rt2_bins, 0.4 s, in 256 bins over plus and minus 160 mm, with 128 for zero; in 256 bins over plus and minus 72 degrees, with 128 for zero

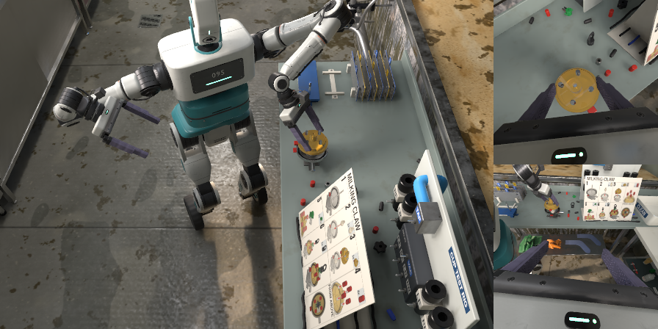R 330 -308 307, 41 71 -58, 84 -54 -7, 128. L 431 250 124, 46 34 -82, 58 -81 0, 95. Base. Camera 1321 -346 1327, -58 21 -79, 40 91 -5

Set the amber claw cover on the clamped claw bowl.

0 128 128 128 128 128 128 0 128 128 101 128 129 128 16 128 128 128
